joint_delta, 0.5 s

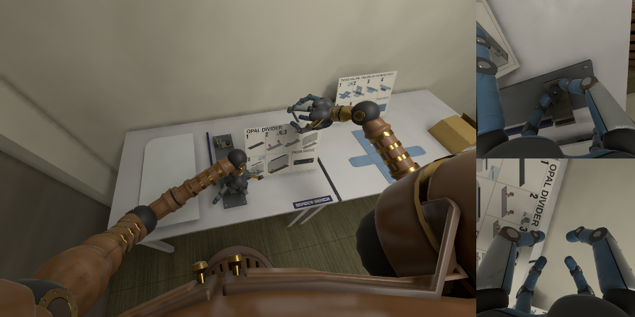R joints 98 53 -88 122 70 -56 31, 665 -401 352, 71 41 -57, 71 -41 58, 65, tips 0 -42 179, 42 0 178, 0 42 179, -42 0 179. L joints 22 32 -85 98 33 -99 95, 490 -89 40, -1 0 -100, -90 -44 1, 28, tips 0 23 179, 145 0 158, 0 -25 180, -145 0 158. Torso joints 541. Base. Head -11 56. Camera 105 -17 923, 54 -10 -84, -19 -98 0

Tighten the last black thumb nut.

R500500500500500500500501t500500500i500500500m500500500r500500500 L500500500500500500500481t500472482i489500509m500540472r509500507 B500500500
